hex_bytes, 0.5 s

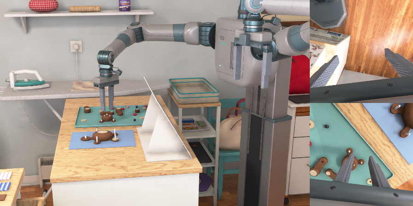R -248 644 2075, -1 100 0, -69 -1 -72, 40. L 320 338 1391, 0 100 0, 48 0 -87, 128. Base. Camera 736, 0 29 96, 100 1 0

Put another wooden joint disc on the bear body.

9C62628AE800800800AF38037FB7FD800800800000800800800
